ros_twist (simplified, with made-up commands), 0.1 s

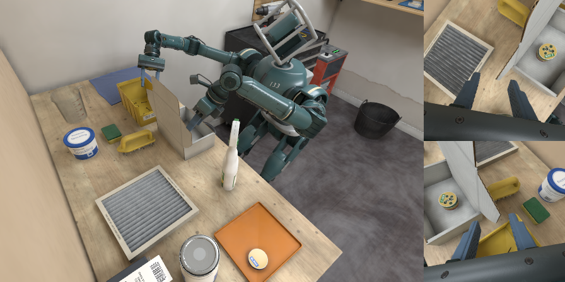R 605 -219 204, 43 56 -70, 90 -35 27, 46. L 592 152 245, 43 -28 -86, -84 -48 -26, 46. Base. Camera 895 694 772, -41 -59 -70, -84 55 3

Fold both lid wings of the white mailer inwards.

right_twist: {linear: {x: 0.038, y: 0.022, z: -0.063}, angular: {x: -0.03, y: 0.25, z: -0.05}}
right_gripper: {position: 0.046}
left_twist: {linear: {x: 0.017, y: -0.026, z: -0.069}, angular: {x: -0.01, y: 0.22, z: 0.00}}
left_gripper: {position: 0.046}
cmd_vel: {linear: {x: 0.000, y: 0.000}, angular: {z: 0.00}}
